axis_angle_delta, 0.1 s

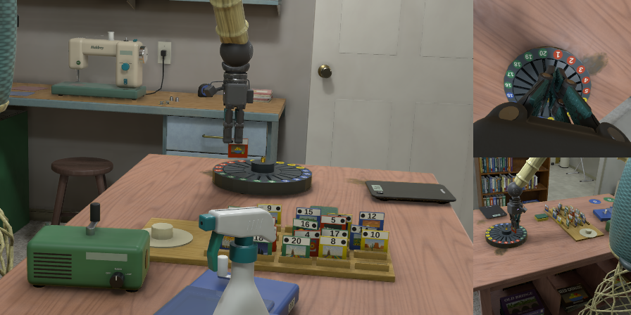R 767 51 895, 0 0 -100, 28 96 0, 2. Base. Camera -16 -1784 1271, 39 90 -21, 92 -39 4

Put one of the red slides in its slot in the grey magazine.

position: 0.0 0.1 -1.0; rotation: 0.17 -0.04 0.98 2.4; gripper: 0.0
base: 0.0 0.0 0.0
